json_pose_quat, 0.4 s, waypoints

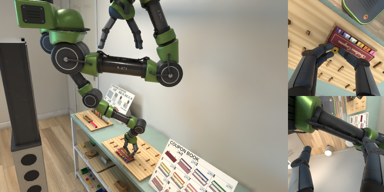R 233 -344 1628, 0 0 -100, 100 0 0, 126, tips 0 -75 146, 12 74 147, -12 74 147. L 465 -29 864, 3 -5 -100, -56 82 -6, 10, tips 0 14 145, 12 -14 146, -12 -12 146. Base. Camera -65 -999 1707, 50 79 -35, 86 -51 6
{"right": {"position": [0.233, -0.344, 1.628], "rotation": [0.002, -0.707, -0.707, 0.001], "gripper": 0.126, "thumb": [0.000, -0.075, 0.146], "index": [0.012, 0.074, 0.147], "middle": [-0.012, 0.074, 0.147]}, "left": {"position": [0.465, -0.029, 0.864], "rotation": [0.006, -0.295, 0.955, -0.028], "gripper": 0.010, "thumb": [0.000, 0.014, 0.145], "index": [0.012, -0.014, 0.146], "middle": [-0.012, -0.012, 0.146]}, "base": [0.000, 0.000, 0.000]}

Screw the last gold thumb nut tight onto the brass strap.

{"left": {"position": [0.468, -0.029, 0.864], "rotation": [-0.004, 0.220, 0.975, -0.024], "gripper": 0.000, "thumb": [0.000, 0.006, 0.142], "index": [0.012, -0.006, 0.143], "middle": [-0.012, -0.006, 0.144]}}
